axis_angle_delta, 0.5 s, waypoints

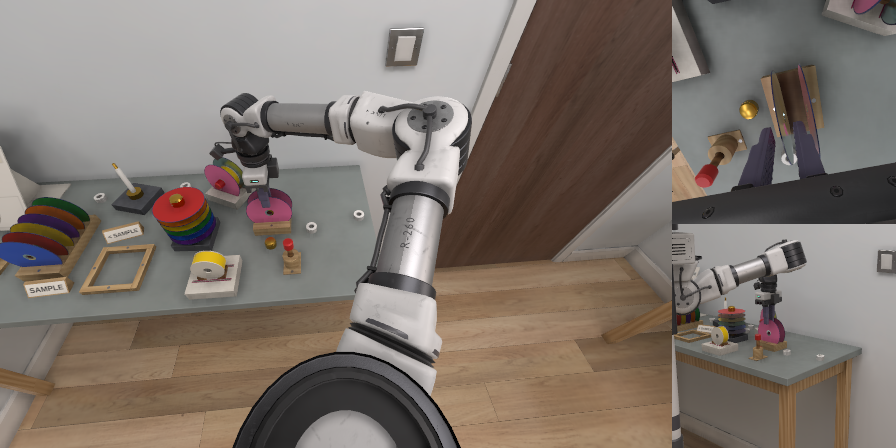R 741 226 118, 1 0 -100, 99 17 1, 21. Base. Camera 247 7 618, 65 5 -76, 8 -100 0

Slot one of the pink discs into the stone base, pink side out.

position: 0.0 0.0 -0.1; rotation: 1.00 0.01 0.04 0.5; gripper: 0.0
base: 0.0 0.0 0.0
